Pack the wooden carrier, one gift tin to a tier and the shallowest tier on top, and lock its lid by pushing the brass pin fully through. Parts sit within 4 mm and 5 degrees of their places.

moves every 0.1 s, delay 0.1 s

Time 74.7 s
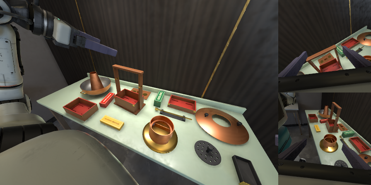C534 R568553267439546565573502568128e613573169 L466517359559541569568521430128e391556307 E543534

hold
B499500504
B498500514
B495500527
L499500500 B493500540
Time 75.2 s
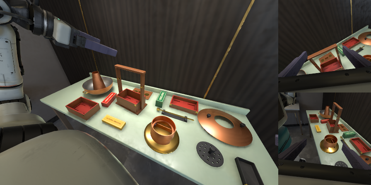C534 R568553267439546565573502568128e613573169 L466517359559541569568521430128e391556307 E543534

R499500500 L498500499 B491500552
R499500501 B489499561
L499500500 B488499567
B487499571
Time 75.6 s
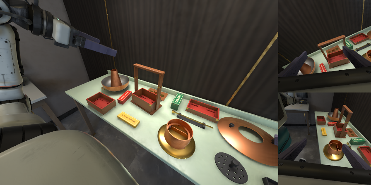C534 R568553268439546564573502568128e613573169 L466517359559541570568521430128e391556307 E543534

B487499573
L499500500 B487499572
B488499568
B490499561
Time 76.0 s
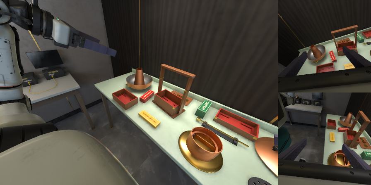C534 R568553268439546564573502568128e613573169 L465517359559541569568521430128e391556307 E543534

L501500500 B491500552
B493500542
L501500500 B495500530
R501500499 L502500500 B497500516
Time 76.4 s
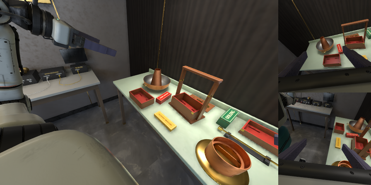C534 R568553268439546564573502568128e613573169 L466517359559541569568520430128e392556307 E543534

L503500501 B501500508
B511500515
B523501532
L500501502 B534501548
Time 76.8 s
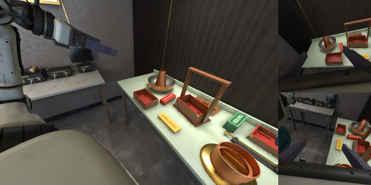C534 R568553267439546565574502568128e613573169 L466517359559541570568521430128e392556308 E543534

B541502558
R500500501 B543502562
B541502559
B534502550
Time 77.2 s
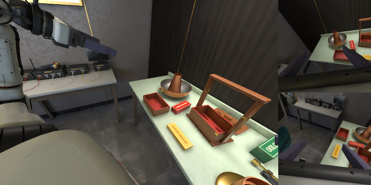C534 R568553268439546564573502568128e613573169 L466517359559541569568521430128e391556307 E543534

B524502536
B512501519
R499499498
L501499498
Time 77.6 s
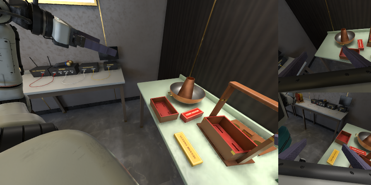C534 R568553267439546564573502568128e613573169 L466517359559541569568521430128e391556307 E543535

L501500499
hold
hold
hold
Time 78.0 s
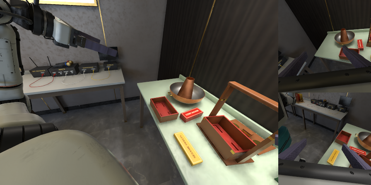C534 R568553267439546565573502568128e613573169 L466517359559541569568521430128e391556307 E543534

E497500
E480502
E451506
E417510
E389513
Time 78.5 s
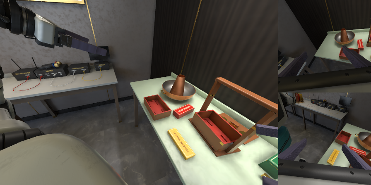C535 R560553278429546553561502580128e621573189 L444517351546541579579521443128e379555287 E533536

E375514
E376514
E393512
E424509
